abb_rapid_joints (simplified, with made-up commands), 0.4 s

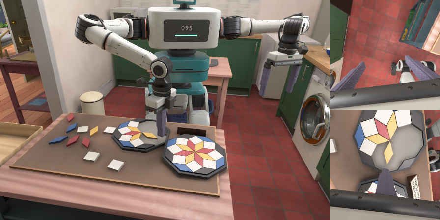R joints 99 31 -113 98 -84 71 13, 463 -137 57, -1 0 -100, -78 63 0, 0. L joints 114 81 -106 123 -82 95 -127, 350 360 166, 0 0 -100, 20 -98 0, 128. Torso joints 256. Base. Camera 1180 -199 545, -88 9 -48, 10 100 1
T_ROB_R: MoveAbsJ [99.5,30.5,-113.5,97.5,-83.8,70.9,13.2], v10, fine, tool0;
T_ROB_R: g_MoveTo 0.0;
T_ROB_L: MoveAbsJ [114.3,81.1,-106.0,123.0,-82.5,94.5,-126.9], v10, fine, tool0;
T_ROB_L: g_MoveTo 128.0;
Set_torso [256.1];
Set_base [0.0,0.0,0.0];

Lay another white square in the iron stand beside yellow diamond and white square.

T_ROB_R: MoveAbsJ [98.6,30.1,-113.7,96.9,-84.4,70.3,13.1], v10, fine, tool0;
T_ROB_L: MoveAbsJ [114.2,81.1,-106.0,122.9,-82.5,94.5,-127.0], v10, fine, tool0;
Set_base [-0.2,0.1,0.0];
